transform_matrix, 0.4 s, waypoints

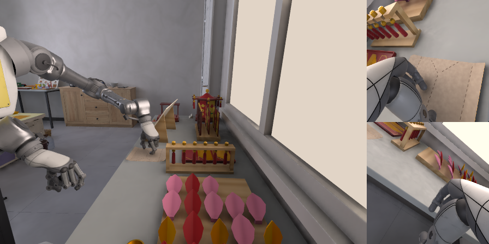R 343 83 42, 12 2 -99, 96 25 12, 26, tips 15 21 123, 17 81 124, 7 47 80, -11 44 72. L 407 490 9, -19 9 -98, -88 42 21, 26, tips 15 -21 122, 17 -80 123, 7 -47 80, -11 -43 72. Base. Camera 833 -303 412, -28 92 -27, 96 29 2
right matrix: -0.253 0.960 0.118 0.343 0.968 0.252 0.024 0.083 -0.006 0.120 -0.993 0.042; gripper: 0.026; thumb: 0.015 0.021 0.123; index: 0.017 0.081 0.124; middle: 0.007 0.047 0.080; ring: -0.011 0.044 0.072
left matrix: -0.428 -0.884 -0.188 0.407 -0.904 0.419 0.087 0.490 0.002 0.207 -0.978 0.009; gripper: 0.026; thumb: 0.015 -0.021 0.122; index: 0.017 -0.080 0.123; middle: 0.007 -0.047 0.080; ring: -0.011 -0.043 0.072
base: 0.000 0.000 0.000

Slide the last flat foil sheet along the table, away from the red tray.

right matrix: -0.253 0.960 0.118 0.344 0.968 0.252 0.024 0.083 -0.006 0.121 -0.993 0.041; gripper: 0.027; index: 0.017 0.082 0.124; ring: -0.011 0.044 0.071
left matrix: -0.428 -0.884 -0.190 0.409 -0.904 0.419 0.087 0.443 0.002 0.209 -0.978 0.006; gripper: 0.027; thumb: 0.015 -0.021 0.123; index: 0.016 -0.081 0.123; ring: -0.011 -0.043 0.071
